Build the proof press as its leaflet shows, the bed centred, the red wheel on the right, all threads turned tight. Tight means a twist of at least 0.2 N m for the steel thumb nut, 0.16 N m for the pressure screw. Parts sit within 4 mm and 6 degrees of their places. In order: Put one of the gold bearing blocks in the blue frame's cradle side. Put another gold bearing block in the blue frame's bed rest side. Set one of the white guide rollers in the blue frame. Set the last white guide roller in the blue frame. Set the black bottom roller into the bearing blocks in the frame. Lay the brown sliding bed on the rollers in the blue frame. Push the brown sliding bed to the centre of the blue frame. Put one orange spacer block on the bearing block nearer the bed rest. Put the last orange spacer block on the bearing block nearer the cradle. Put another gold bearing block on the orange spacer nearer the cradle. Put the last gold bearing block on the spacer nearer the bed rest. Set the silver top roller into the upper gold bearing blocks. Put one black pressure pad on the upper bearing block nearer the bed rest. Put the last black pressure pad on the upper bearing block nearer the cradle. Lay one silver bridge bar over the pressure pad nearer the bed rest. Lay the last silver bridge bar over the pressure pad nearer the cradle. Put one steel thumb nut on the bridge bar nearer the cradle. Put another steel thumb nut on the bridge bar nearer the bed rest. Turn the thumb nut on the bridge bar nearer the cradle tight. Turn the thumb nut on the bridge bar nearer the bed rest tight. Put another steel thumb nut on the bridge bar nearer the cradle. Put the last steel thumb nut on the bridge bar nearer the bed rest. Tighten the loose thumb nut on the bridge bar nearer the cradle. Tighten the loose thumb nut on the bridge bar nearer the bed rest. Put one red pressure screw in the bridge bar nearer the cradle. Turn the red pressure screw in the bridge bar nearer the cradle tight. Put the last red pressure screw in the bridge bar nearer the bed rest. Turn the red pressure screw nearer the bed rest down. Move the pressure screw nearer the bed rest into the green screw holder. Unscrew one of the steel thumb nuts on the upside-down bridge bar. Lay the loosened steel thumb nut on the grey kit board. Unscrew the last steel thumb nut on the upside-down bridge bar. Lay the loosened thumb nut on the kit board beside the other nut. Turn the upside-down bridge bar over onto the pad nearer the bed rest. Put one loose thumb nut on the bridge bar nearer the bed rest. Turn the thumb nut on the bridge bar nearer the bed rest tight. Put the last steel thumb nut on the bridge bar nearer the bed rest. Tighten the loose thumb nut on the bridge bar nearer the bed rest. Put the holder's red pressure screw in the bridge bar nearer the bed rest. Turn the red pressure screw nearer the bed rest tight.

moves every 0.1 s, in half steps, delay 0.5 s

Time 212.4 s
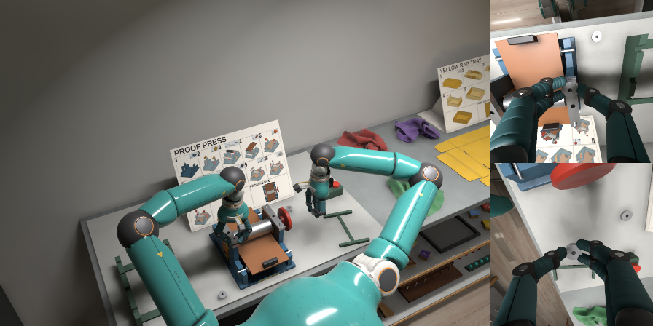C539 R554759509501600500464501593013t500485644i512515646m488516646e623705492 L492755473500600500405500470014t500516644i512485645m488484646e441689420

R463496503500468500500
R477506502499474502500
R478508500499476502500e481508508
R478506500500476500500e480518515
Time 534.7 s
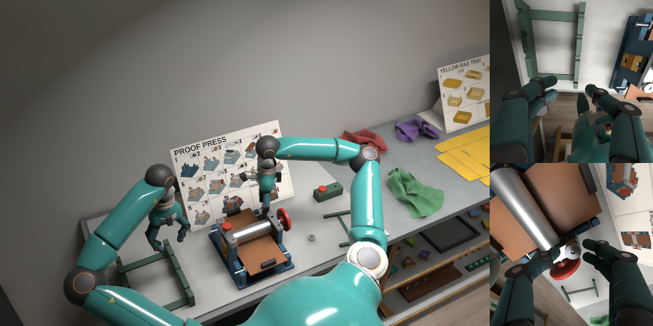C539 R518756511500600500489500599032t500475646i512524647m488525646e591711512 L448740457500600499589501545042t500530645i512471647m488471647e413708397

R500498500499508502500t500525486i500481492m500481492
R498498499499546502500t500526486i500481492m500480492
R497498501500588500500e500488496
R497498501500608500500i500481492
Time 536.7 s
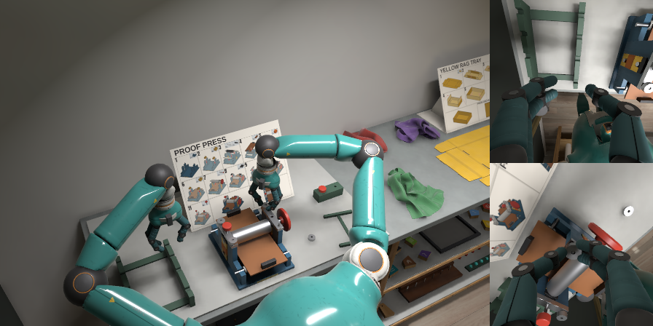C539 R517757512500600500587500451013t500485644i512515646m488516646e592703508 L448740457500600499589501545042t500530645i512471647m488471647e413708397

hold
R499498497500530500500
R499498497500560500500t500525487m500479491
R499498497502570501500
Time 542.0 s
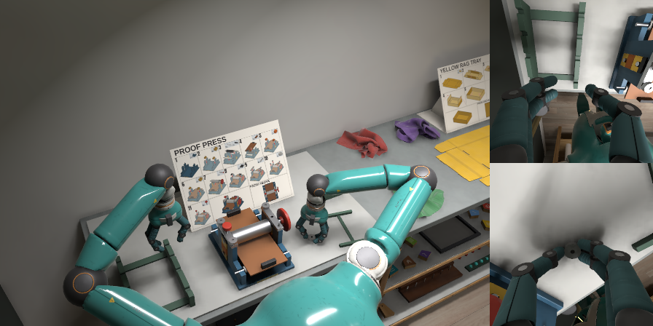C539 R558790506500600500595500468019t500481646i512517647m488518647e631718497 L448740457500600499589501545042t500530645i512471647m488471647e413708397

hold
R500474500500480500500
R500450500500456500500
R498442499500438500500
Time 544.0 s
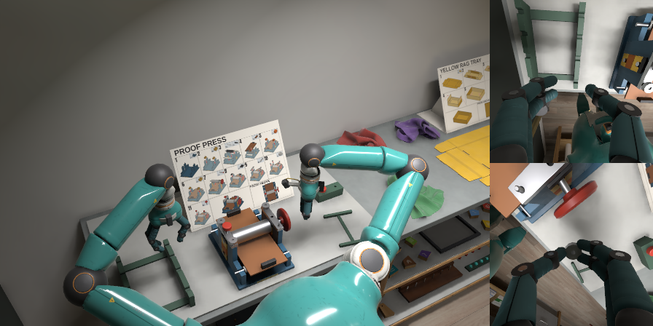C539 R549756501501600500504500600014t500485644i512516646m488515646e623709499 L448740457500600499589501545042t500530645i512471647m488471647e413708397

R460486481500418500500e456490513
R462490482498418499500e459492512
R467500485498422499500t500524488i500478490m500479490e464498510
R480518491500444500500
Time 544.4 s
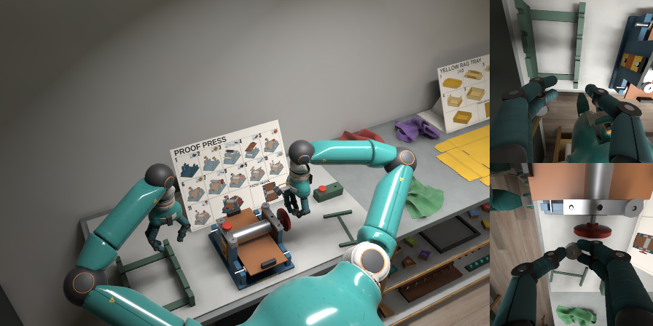C539 R540751497501600500444501583014t500485644i512516646m488515646e613704502 L448740457500600499589501545042t500530645i512471647m488471647e413708397

R491532496499468502500
R498522499499486502500
R500508500500496500500
hold
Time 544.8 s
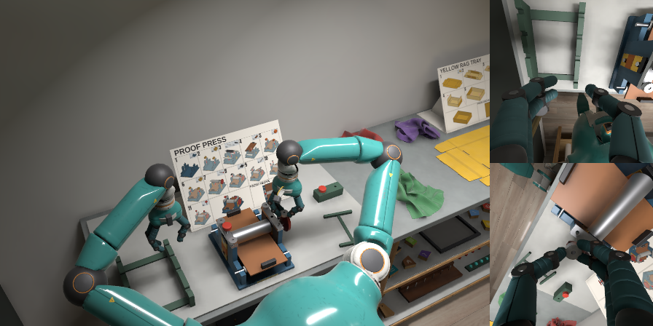C539 R531747492501600500406501534014t500485644i512516646m488515646e603702505 L448740457500600499589501545042t500530645i512471647m488471647e413708397

hold
R503504499
R503508499
R501510498499500502500
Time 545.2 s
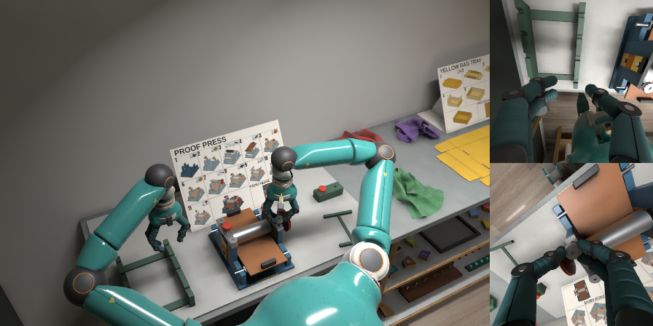C539 R528752491500600500400500505014t500485644i512516646m488515645e601704507 L448740457500600499589501545042t500530645i512471647m488471647e413708397

R500508500
R500508500
R500508500
R500506500
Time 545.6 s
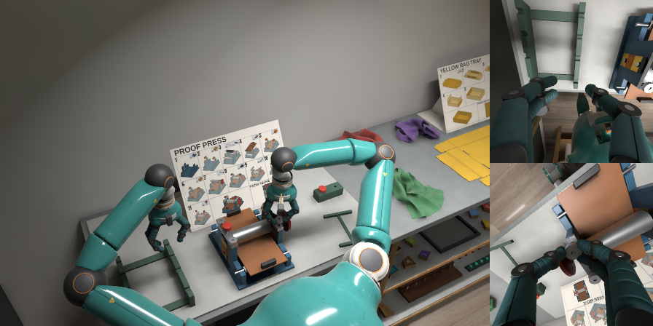C539 R528753491501600500400501505014t500485644i512516646m488515645e601704507 L448740457500600499589501545042t500530645i512471647m488471647e413708397

R500506500
hold
hold
hold
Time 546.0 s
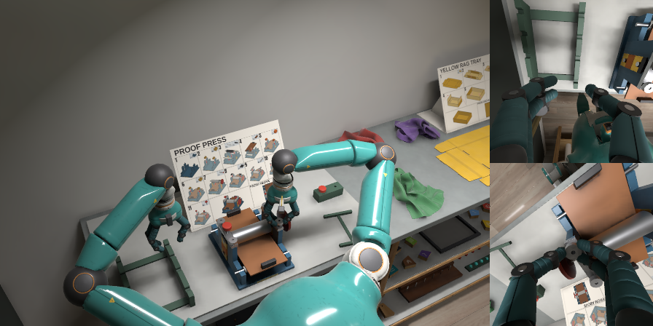C539 R528755491500600499400500505014t500485644i512516646m488515645e601705507 L448740457500600499589501545042t500530645i512471647m488471647e413708397

hold
R499498497500548500500
R499498497500598500500e499484493
R499498497502614501500
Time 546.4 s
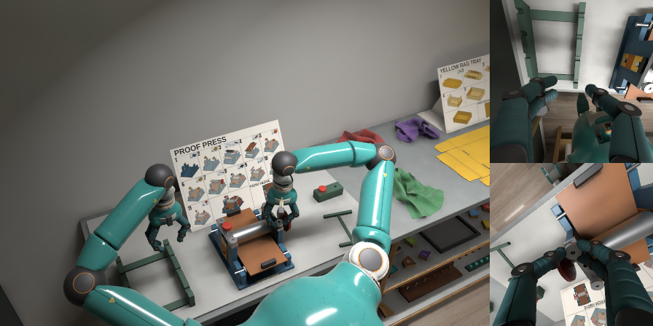C539 R528756491500600499400500505014t500484644i512515645m488515645e601705507 L448740457500600499589501545042t500530645i512471647m488471647e413708397

R497498496502614501500
R497498496499616502500e500484491
R497498496499616502500
R496498498499614502500e501482489
R496498498499614502500
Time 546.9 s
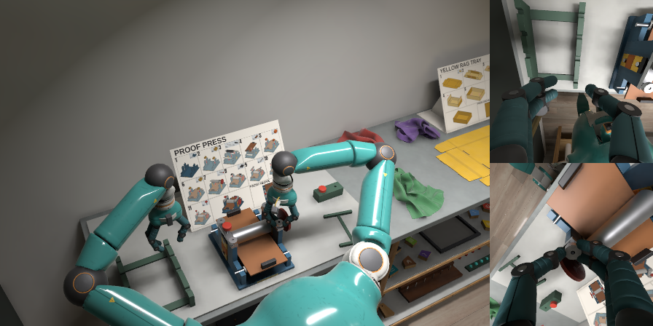C539 R528756491500600499408500540014t500484644i512515645m488515645e601704507 L448740457500600499589501545042t500530645i512471647m488471647e413708397

R496498498500616500500
R496498500500616500500
R496498500499616502500
R497498501501616503500
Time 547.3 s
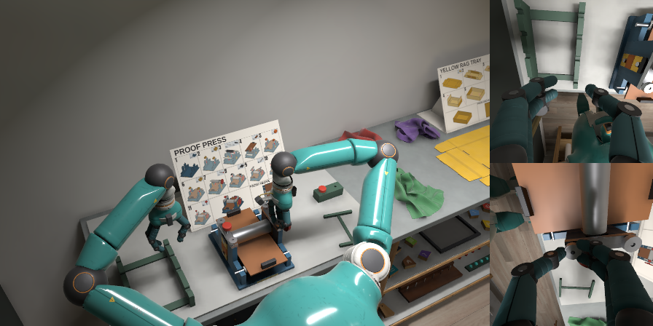C539 R528756490500600500483500599014t500484644i512515645m488515645e602700504 L448740457500600499589501545042t500530645i512471647m488471647e413708397

R497498501501614503500e499504502
R497498501499614502500
R499498502499616502500e499504502
R499498502500616500500
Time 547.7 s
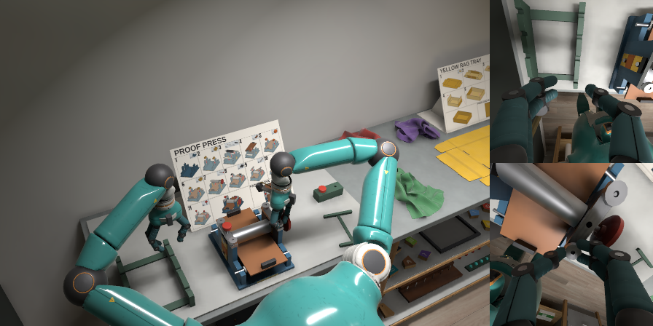C539 R528756490501600500556500583014t500484644i512515645m488515645e601698504 L448740457500600499589501545042t500530645i512471647m488471647e413708397

R499498502500616500500
R501498503499616502500e502502501
R502498501501616503500
R502498501502614501500
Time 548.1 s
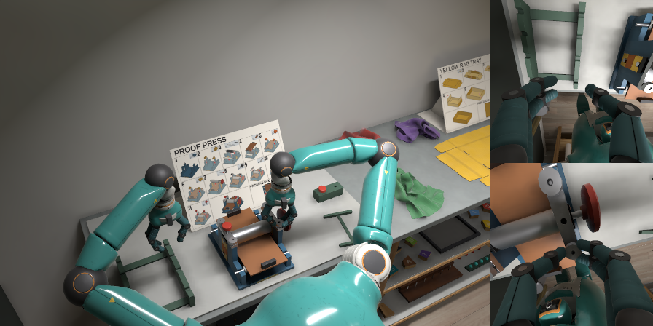C539 R527756491500600500599500511014t500484644i512515645m488515645e601698503 L448740457500600499589501545042t500530645i512471647m488471647e413708397

R502498501500614500500e502502501
R502498501499616502500
R503498499499616502500e504502500
R503498499501616503500t500519492i500483493m500485494
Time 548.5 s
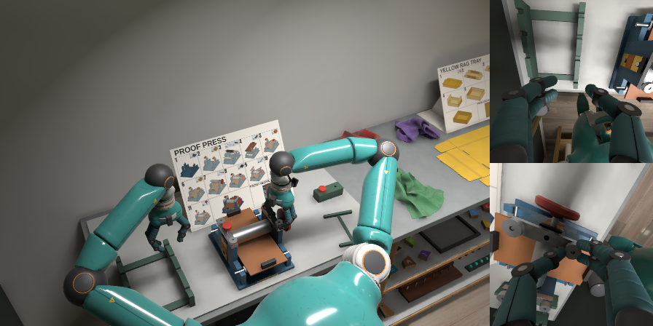C539 R527756491500600500571500430014t500484644i512515645m488515645e601698504 L448740457500600499589501545042t500530645i512471647m488471647e413708397

R503498499500614500500t500507498i500494498m500495498
R502498496500606500500t500499500i500501500m500501500
R501498498500568500500t500498500i500502500m500502500
R501498498500516500500t500498499i500504500m500503500
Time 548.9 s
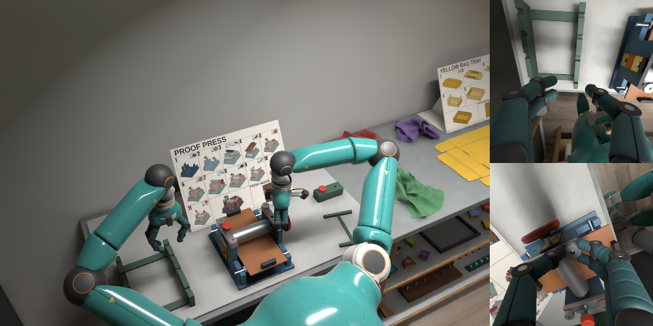C539 R528756491500600500492500400014t500484644i512515645m488515645e602698503 L448740457500600499589501545042t500530645i512471647m488471647e413708397

R500498500500454500500t500497499i500504500m500503500
R499498502500406500500t500494500i500507500m500507500
R498498504500386500500t500494501i500506501m500507501e498512508
R497500501501382498500m500505501
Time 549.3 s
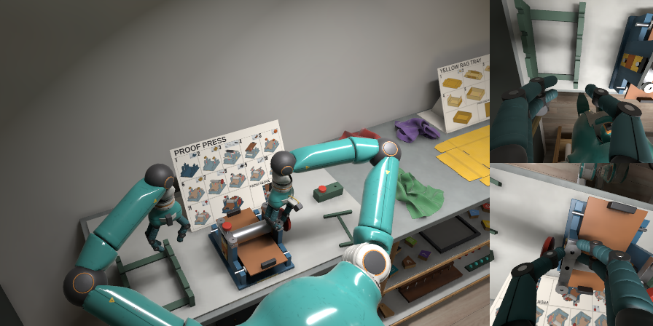C539 R528756491500600500420500440016t500482645i512516646m488516646e602697503 L448740457500600499589501545042t500530645i512471647m488471647e413708397

R498500499501382498500
R498500499501382498500e497512507
R497500501500382500500
R498500499501382498500
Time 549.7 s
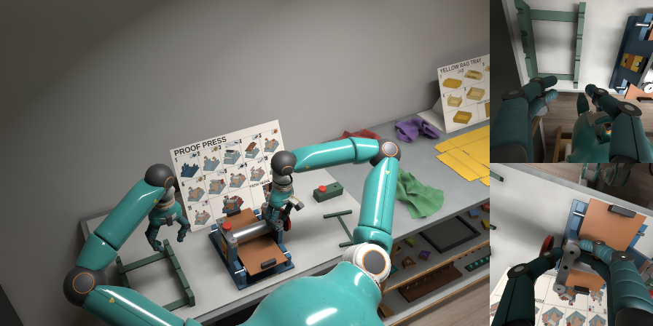C539 R528755491500600500438500421025t500478644i512520646m488520646e602699504 L448740457500600499589501545042t500530645i512471647m488471647e413708397

R498500499501384498500e494512508
R496500498501384498500
R499500497501382498500e495510506
R502502496499382497500
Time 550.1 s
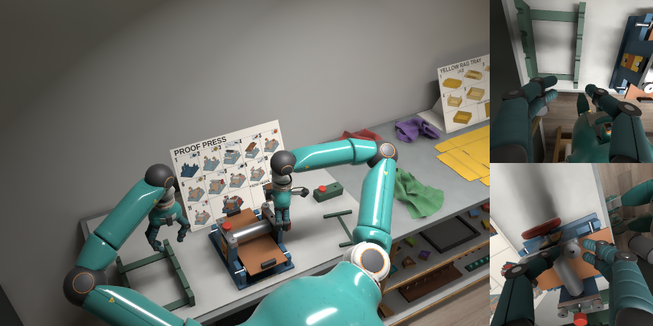C539 R528755491500600500523500403033t500474645i512524647m488525647e601701505 L448740457500600499589501545042t500530645i512471647m488471647e413708397

R501500498498382499500
R501500498500382500500e497512505
R501500498501382498500
R501500498501384498500
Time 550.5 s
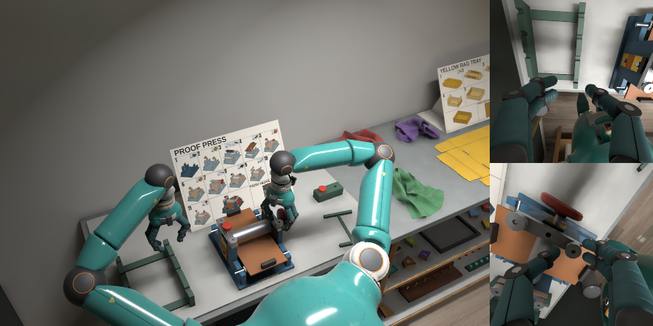C539 R527755491500600500590500456033t500474645i512524647m488525647e600704507 L448740457500600499589501545042t500530645i512471647m488471647e413708397

R501500498500384500500e497514505
R503500499500382500500
R503500499501382498500
R502500501501382498500e495514506
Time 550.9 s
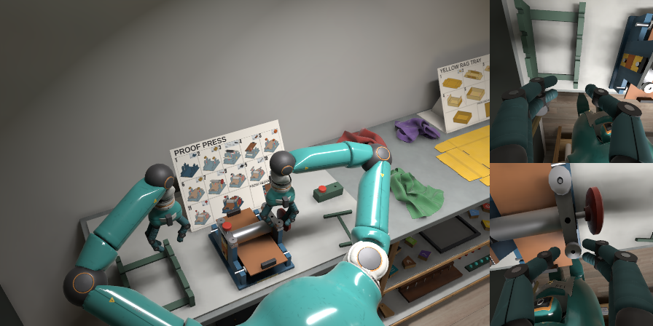C539 R527755490500600500590500543033t500474645i512524647m488525647e599707509 L448740457500600499589501545042t500530645i512471647m488471647e413708397

R502500501499382497500
R502500501501384498500e497514505
R501502503501384498500
R503502504501382498500t500504500i500496500m500496500
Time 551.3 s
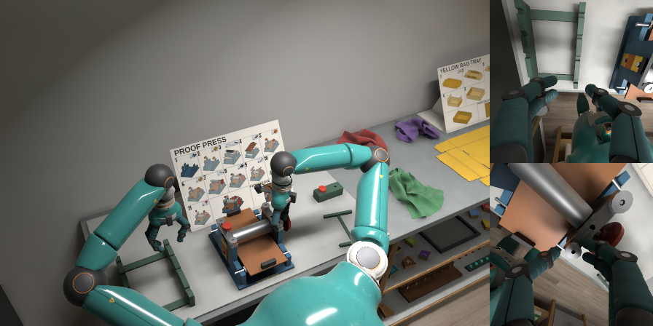C539 R528755490500600500512500599033t500474645i512524647m488525647e598712511 L448740457500600499589501545042t500530645i512471647m488471647e413708397

R501502503501382498500t500509500i500492500m500492500e497518507
R501500503501390498500t500508498i500494499m500494499
R500500500501432498500t500502500i500497500m500497500
R500500500498476499500t500499500i500495500m500495500
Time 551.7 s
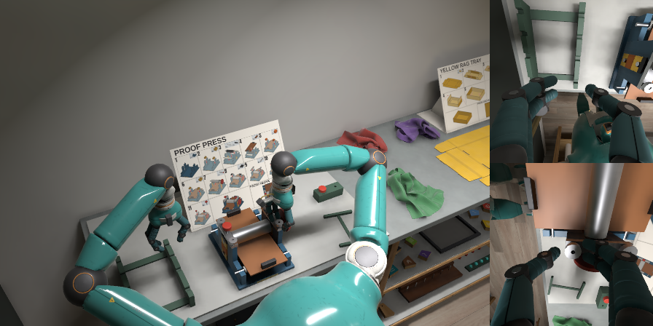C539 R528755490500600500438500579033t500474645i512524647m488525647e597714512 L448740457500600499589501545042t500530645i512471647m488471647e413708397

R500500500t500506499i500496499m500496499
Rt500517493i500487495m500487495
R500500500500510500500t500527487i500480491m500480491
R500500500500550500500t500526486i500480491m500480491e503486495
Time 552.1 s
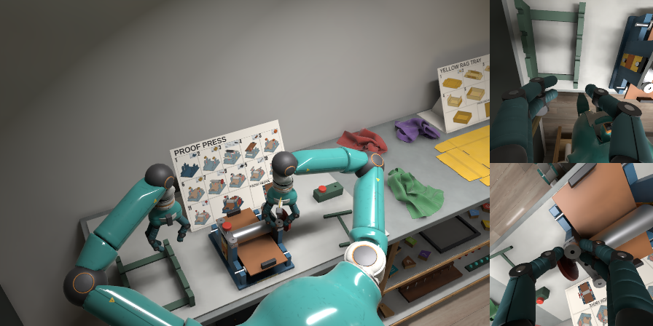C539 R528756491500600500400500503021t500481645i512519647m488519647e596718513 L448740457500600499589501545042t500530645i512471647m488471647e413708397

R499500497500594500500t500526487i500479491m500479491
R499500497501614503500i500481492
R498500499501618503500e506480492
R498500499499618502500
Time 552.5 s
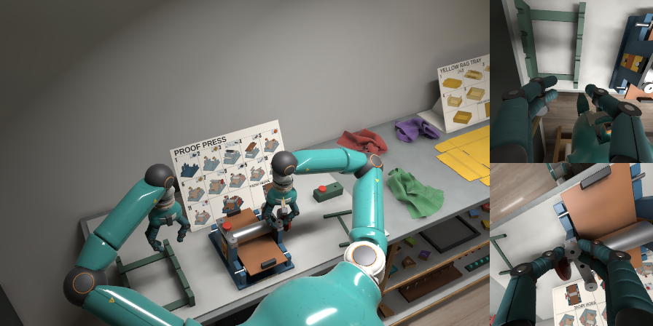C539 R528756491500600500400500492017t500482645i512517646m488517646e596719514 L448740457500600499589501545042t500530645i512471647m488471647e413708397

R498500499499618502500
R498500499499618502500e502482492
R498500499499618502500
R498500499499618502500e504480491
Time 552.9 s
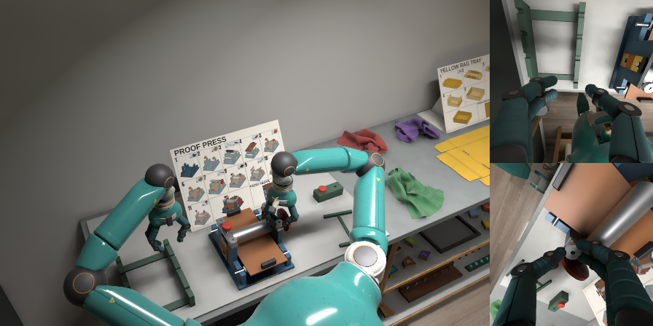C539 R528756490500600500413500549014t500484644i512515646m488516646e597716513 L448740457500600499589501545042t500530645i512471647m488471647e413708397

R497500501499616502500t500524488
R497500501499616502500
R497500501499618502500e502484492
R497498501500618500500
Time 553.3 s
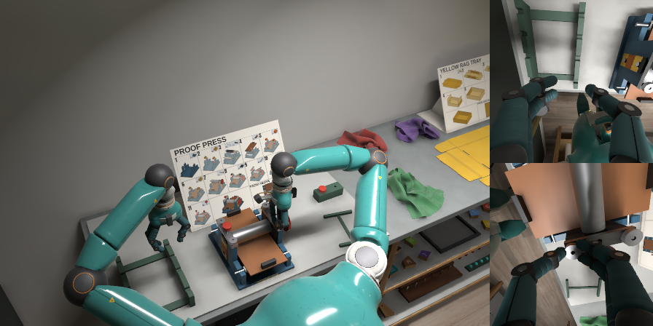C539 R528756490500600500485500599014t500484644i512515646m488516646e598712511 L448740457500600499589501545042t500530645i512471647m488471647e413708397

R499498502499618502500
R499500502501618503500e504484491
R499500502502618501500
R499498502499618502500
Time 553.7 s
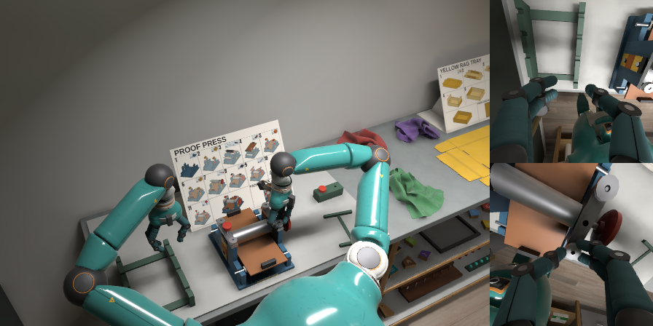C539 R527756490500600500567500574014t500484644i512515646m488516646e599709510 L448740457500600499589501545042t500530645i512471647m488471647e413708397

R502498501499618502500e504486491
R502500501499618502500
R500500500501616503500
R502498501501618503500e505484489
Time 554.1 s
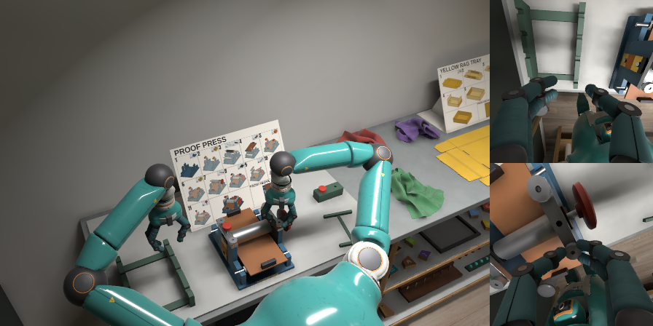C539 R527756491500600500600500494014t500484644i512515646m488516646e600706508 L448740457500600499589501545042t500530645i512471647m488471647e413708397

R503498499500618500500
R501500498500618500500
R501500498499618502500t500518492i500486495m500485494e505484489
R501498498501618503500t500506498i500495499m500495499
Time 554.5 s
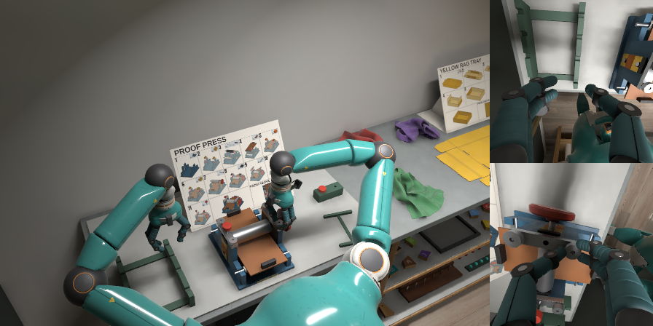C539 R528756491500600500557500418014t500484644i512515646m488516646e601703506 L448740457500600499589501545042t500530645i512471647m488471647e413708397

R501498498500610500500t500499500i500501500m500501500
R501500498500568500500t500498500i500502500m500502500
R500500500500514500500t500498500i500504500m500503500
R499498502500454500500t500497500i500504500m500504500
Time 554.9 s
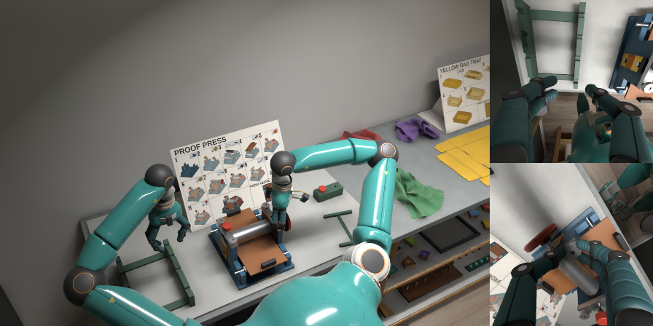C539 R528756491500600500472500404014t500484644i512515646m488516646e601700505 L448740457500600499589501545042t500530645i512471647m488471647e413708397

R499498502500406500500t500494500i500507500m500506500e498506504
R499500502501386498500t500493500i500506500
R497500501501384498500t500496500
R497500501501382498500
